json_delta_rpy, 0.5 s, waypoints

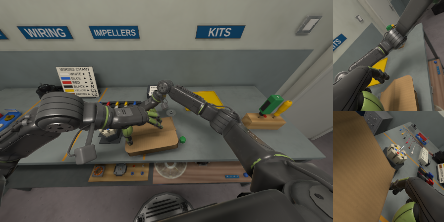R 528 0 73, 0 -1 -100, 6 100 -1, 96, tips 15 -11 123, 24 106 124, 6 104 125, -10 41 66, -21 39 60. L 322 11 239, 7 -20 -98, -30 93 -22, 96, tips 15 10 123, 24 -104 125, 7 -104 125, -10 -40 66, -21 -39 59. Base. Head -12 46. Camera 102 -16 568, 68 -14 -72, -21 -98 0

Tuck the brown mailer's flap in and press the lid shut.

{"right": {"thumb": {"thumb_x": -0.1, "thumb_y": -0.1, "thumb_z": 0.0}, "index": {"index_x": 0.0, "index_y": -1.7, "index_z": 0.7}, "middle": {"middle_x": 0.0, "middle_y": -0.4, "middle_z": 0.0}, "little": {"little_x": -0.7, "little_y": 0.1, "little_z": -0.4}}, "left": {"position": {"x": -25.4, "y": -0.5, "z": -53.4}, "rotation": {"roll": -2.0, "pitch": -0.7, "yaw": -2.8}, "thumb": {"thumb_x": 0.0, "thumb_y": -0.2, "thumb_z": -0.1}, "index": {"index_x": 0.1, "index_y": 0.0, "index_z": 0.0}, "middle": {"middle_x": 0.0, "middle_y": 0.0, "middle_z": -0.1}, "ring": {"ring_x": -0.1, "ring_y": 0.0, "ring_z": 0.5}, "little": {"little_x": 0.0, "little_y": 0.0, "little_z": 0.5}}}
